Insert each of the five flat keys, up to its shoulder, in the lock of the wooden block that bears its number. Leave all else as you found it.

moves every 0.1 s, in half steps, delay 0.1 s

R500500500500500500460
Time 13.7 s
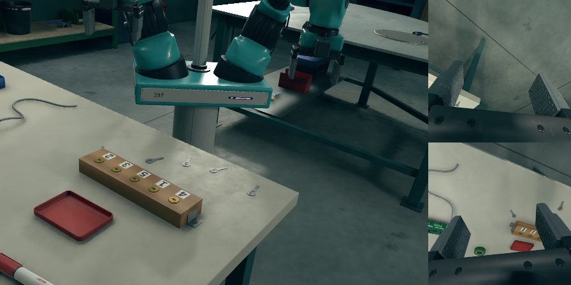C527 R451557480500600500600500492094 L570572493500600500600500492094

R503502499498504495460
R507504495497512485460
R515508490494524469460
R522512485492538454461
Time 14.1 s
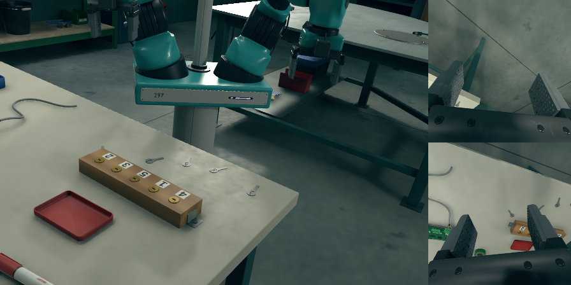C527 R453558479512599497598487483064 L570572493500600500600500492094

R529514477491548447500
R536518470493550448500
R540524465493550452500
R543526465495552456500
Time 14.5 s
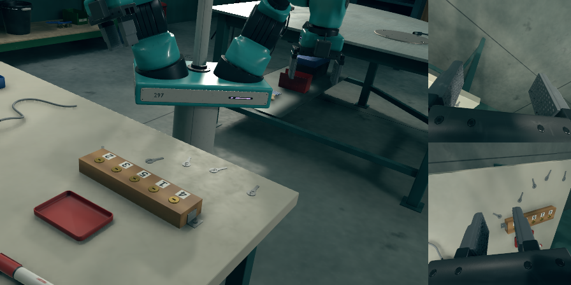C527 R461562473544587480573452452034 L570572493500600500600500492094

R543526465497552461500
R544524463497552464500
R542526462500554468500
R541526461501554473500
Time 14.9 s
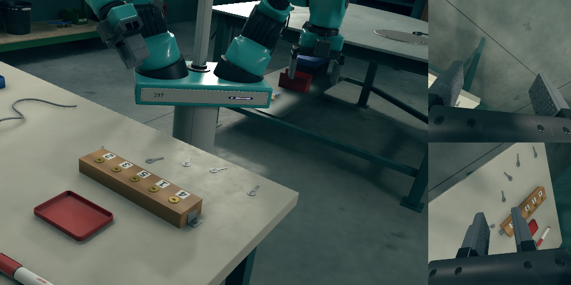C527 R470568465554573459534436431034 L570572493500600500600500492094

R542528462503554479500
R541528461504554481500
R542528459507556483500
R539528460510554487500
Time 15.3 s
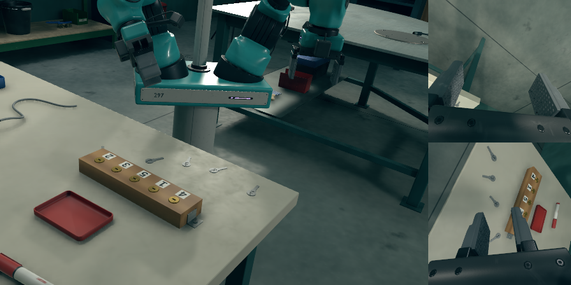C527 R479574456543568440493437423034 L570572493500600500600500492094

R538528462510554490500
R534528464514552492500
R534528464517550494500
R533530461519552495500
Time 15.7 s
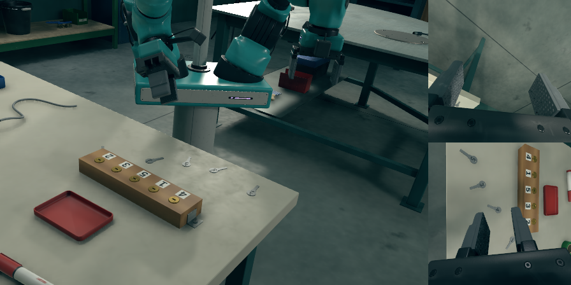C527 R487580448522572434459446427034 L570572493500600500600500492094

R533534461520556493500
R532534463523556492500
R531536465527554492500
R530538464530554492500
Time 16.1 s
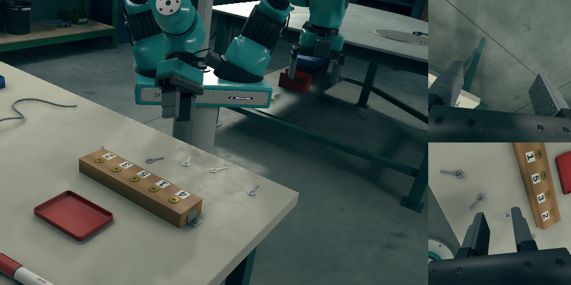C527 R494588439499583445428461443034 L570572493500600500600500492094

R528538467532554488500
R523538472536554486500
R516538477539552483500
R510534483541548480500
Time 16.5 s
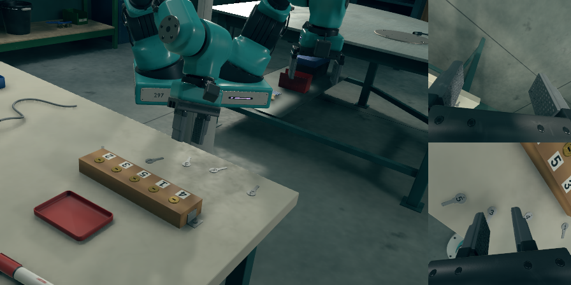C527 R499597433490596473406482470034 L570572493500600500600500492094

R504528489539542481500
R501520494530532483500
R499512497521520487500
R498506499
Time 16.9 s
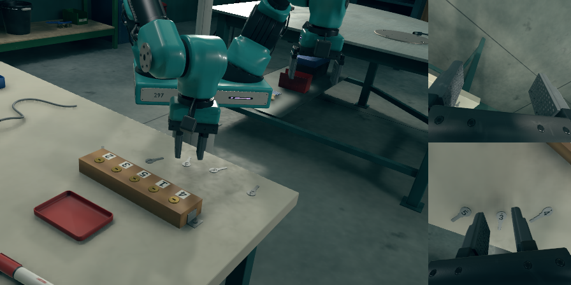C527 R500601432499600498400499493034 L570572493500600500600500492094

hold
R500500500500500500500
hold
hold
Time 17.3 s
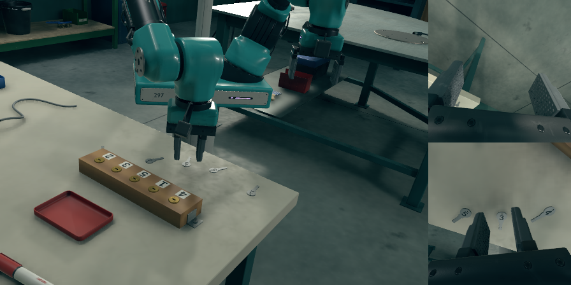C527 R500601432500600499400500493034 L570572493500600500600500492094

R498516499500500500493
R498530499
R498532499
R498524499
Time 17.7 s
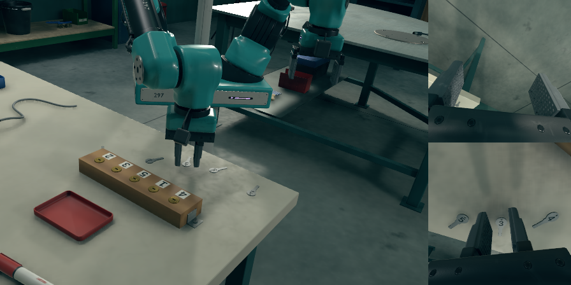C527 R499606431500600499400500493027 L570572493500600500600500492094

R500518500
R500512500
R500506500
hold
hold
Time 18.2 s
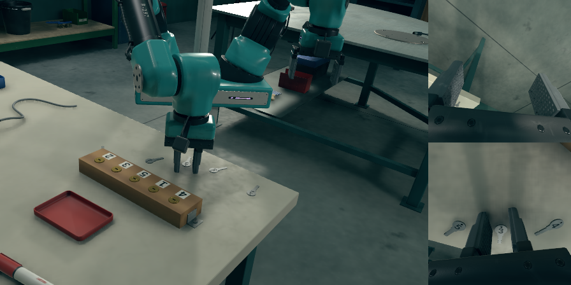C527 R499609431500600499400500493027 L570572493500600500600500492094

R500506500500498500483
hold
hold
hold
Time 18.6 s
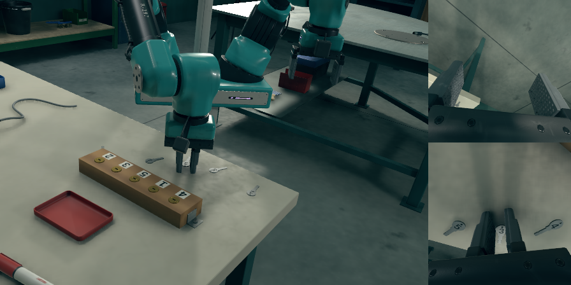C527 R499609431500600500400500493017 L570572493500600500600500492094

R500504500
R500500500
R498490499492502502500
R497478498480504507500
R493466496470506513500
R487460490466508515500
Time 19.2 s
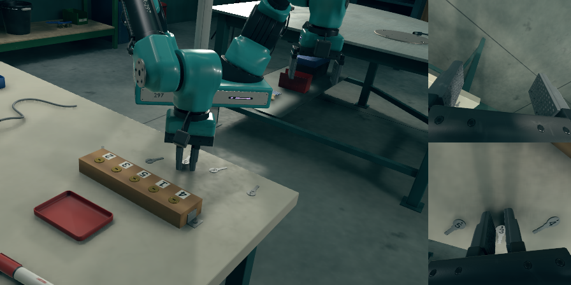C527 R499606431496599489400496495017 L570572493500600500600500492094

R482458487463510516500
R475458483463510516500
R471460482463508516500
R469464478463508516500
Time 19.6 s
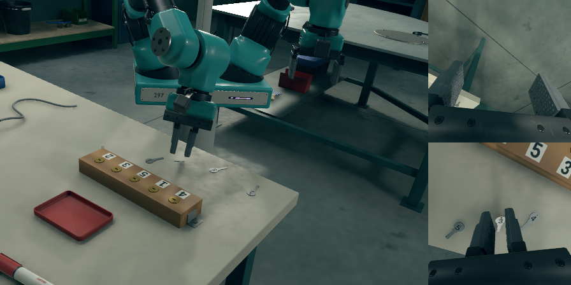C527 R494596428483592464401484505011 L570572493500600500600500492094

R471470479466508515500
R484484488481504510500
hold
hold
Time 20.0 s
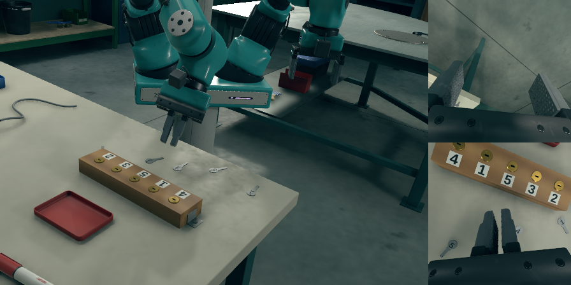C527 R489592425475581448403478512009 L570572493500600500600500492094

R502502501504502498525
R502506501508506493500
R503512502519510488500
R508516502526514483500
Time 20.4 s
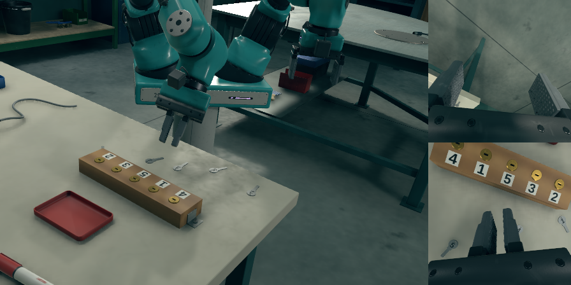C527 R490592425476585453403480514022 L570572493500600500600500492094

R511522504527516481500
R513528505527516481500
R510528506527516481500
R510528506527516481500
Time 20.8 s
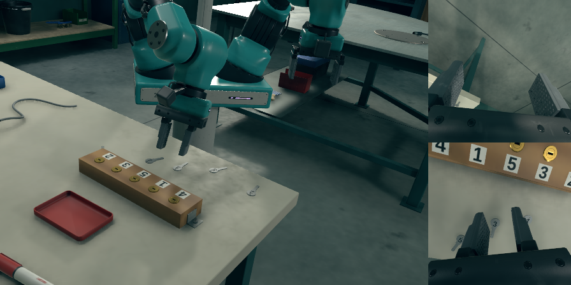C527 R492597426484595474403490523034 L570572493500600500600500492094

R505524503525514480500
R503522502525514480500
R501516503521512484500
R502510501515508490500
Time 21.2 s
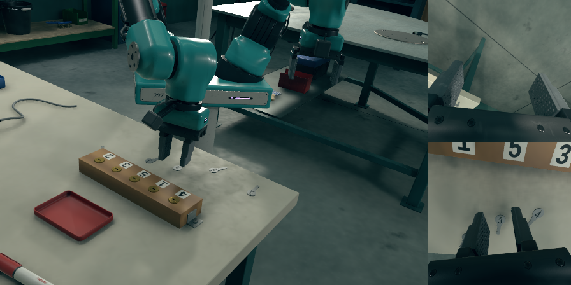C527 R493602427497600494406499533034 L570572493500600500600500492094

R500506500507506495500
hold
hold
hold
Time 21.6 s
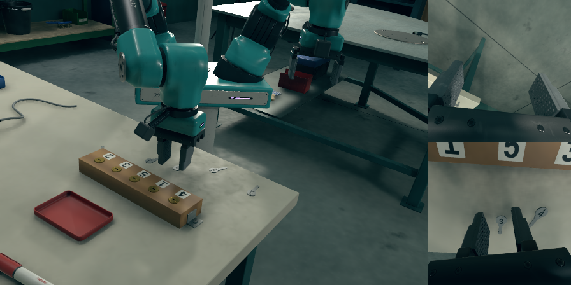C527 R493604427500600499407500536034 L570572493500600500600500492094

R500510500500498500493
R500520500
R500524500
R500518500500498500500
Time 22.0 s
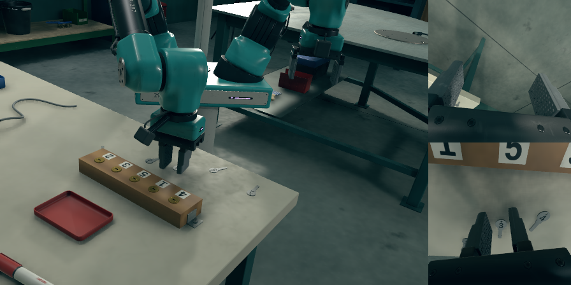C527 R493607427500600499406500535027 L570572493500600500600500492094

R500514500
R500510500
R502506501
hold
hold
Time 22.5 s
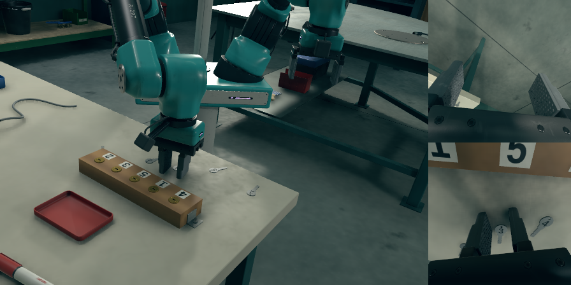C527 R493609427500600499406500535027 L570572493500600500600500492094

R500506500500500500482
hold
hold
hold
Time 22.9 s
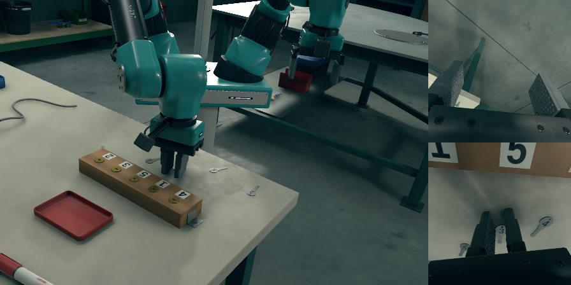C527 R493609427500600499406500535016 L570572493500600500600500492094

R502504501
R502502501500500500493
R500494500494500503500
R498482499482500511500
R496468495474500517500
R491462495471500523500
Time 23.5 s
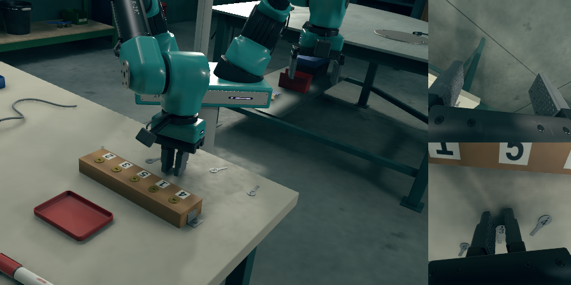C527 R493606427494599491406498535016 L570572493500600500600500492094

R486458492468500523500
R482458487466500524500
R478460485468500523500
R477462484468500523500
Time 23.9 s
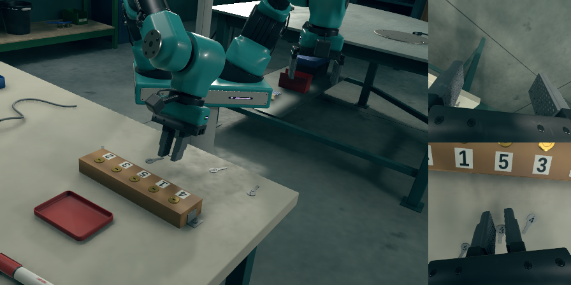C527 R490597424478592467407490536016 L570572493500600500600500492094

R475466483466502524500
R473470482466502524500
R470472483467500525500
R469474482467500525500
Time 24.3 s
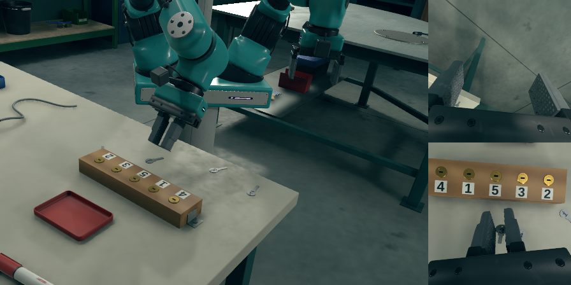C527 R484590421463575446410484539016 L570572493500600500600500492094

R470476481468502523500
R468480480468502523500
R465484480466500524500
R467486481466500524500
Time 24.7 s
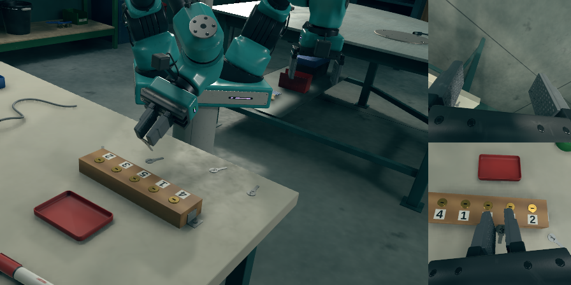C527 R477585416451553430413478544016 L570572493500600500600500492094

R470490481467502525500
R473498482468502523500
R476502486466500524500
R482508492466500524500
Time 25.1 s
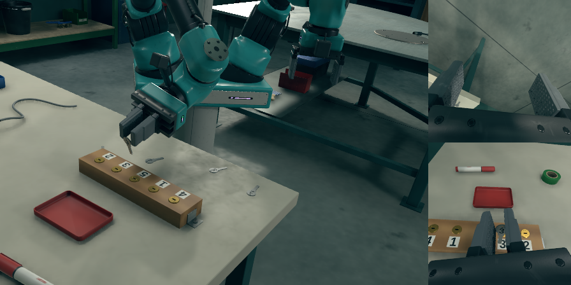C527 R470583412445524420417475550016 L570572493500600500600500492094

R489512496472500521500
R494512499479502516500
R499508502485502510500
hold
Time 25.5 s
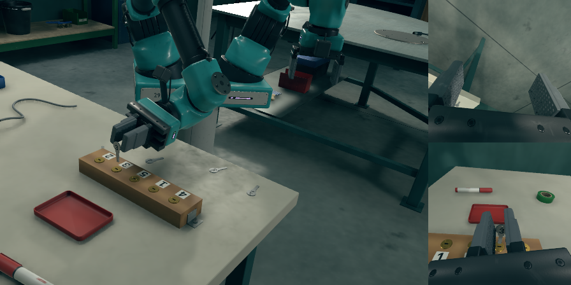C527 R468585411443501418421474555016 L570572493500600500600500492094

hold
hold
R500506500501500503500
R500510500
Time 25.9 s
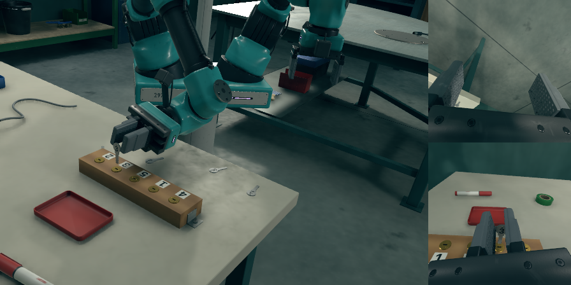C527 R469586412443499418421474556016 L570572493500600500600500492094

R500512500501498503500
R501510498501498503500
R500508500
R500506500
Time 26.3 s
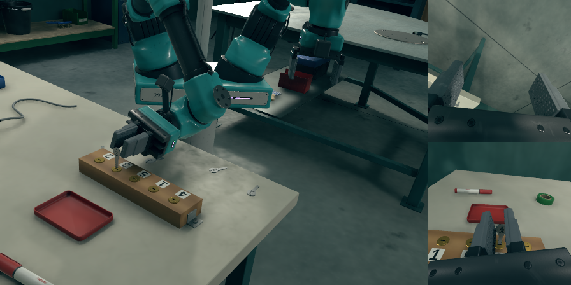C527 R469588411443498418421472555016 L570572493500600500600500492094

R500506500
R500508500
hold
hold
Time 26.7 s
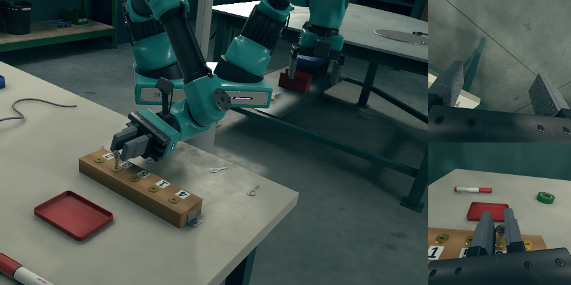C527 R469590411443498418421472555016 L570572493500600500600500492094

hold
R498504499507502495500
R498508496515506490500
R498512496521508487500
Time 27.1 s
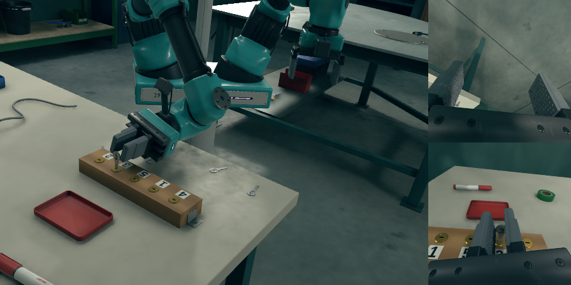C527 R468590411442505419421472555016 L570572493500600500600500492094

R498516496525508484500
R497514498522506485500
R498512499516506488500
R498512499508504493500
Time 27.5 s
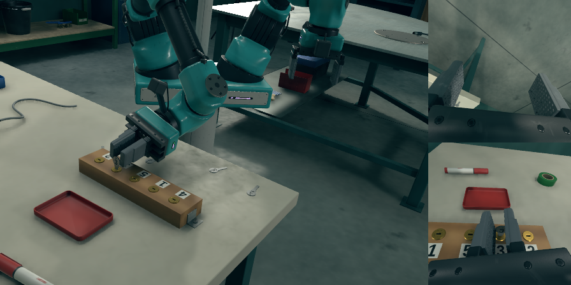C527 R468593410439523424421472555016 L570572493500600500600500492094

R500510500
hold
R500506500
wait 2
R500506500500500500510
R500506500500500500509
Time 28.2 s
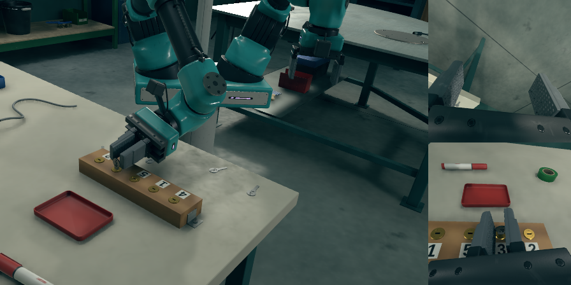C527 R468594410439524425422472555016 L570572493500600500600500492094

hold
hold
R500498500503498499509
R501496503508496498500
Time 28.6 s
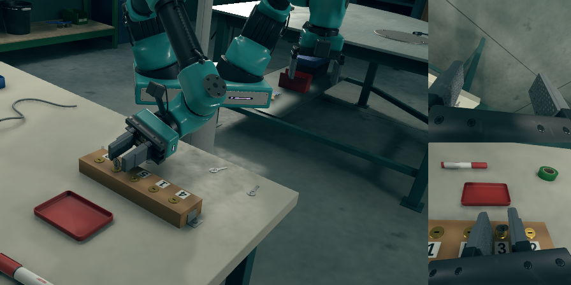C527 R468595410439524425421472555026 L570572493500600500600500492094

R502494505516490495500
R503490511525486493500
R502486517529484493500
R500486525532482493500
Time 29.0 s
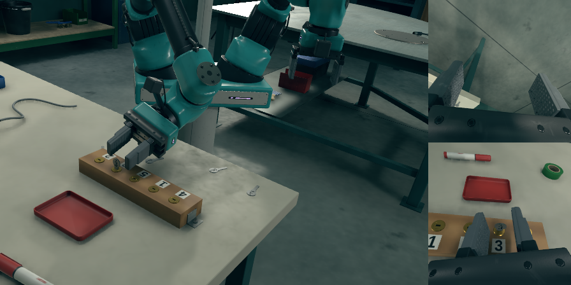C527 R468593412446537425416467544034 L570572493500600500600500492094

R496490532533480491500
R494494535533482491500
R491498536532482493500
R489502535532482493500
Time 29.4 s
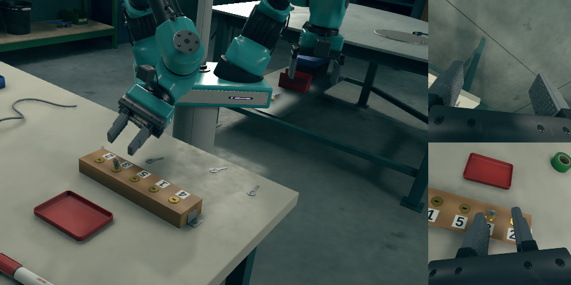C527 R468591419459558430410464523034 L570572493500600500600500492094

R486506536533482491500
R486508536533482491500
R485510535533482491500
R485512535533482491500
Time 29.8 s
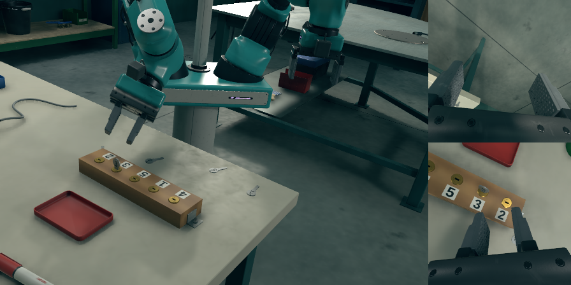C527 R465592427472576441406467502034 L570572493500600500600500492094

R484512532533480491500
R483516530533480491500
R482520529533482491500
R482524529533482491500
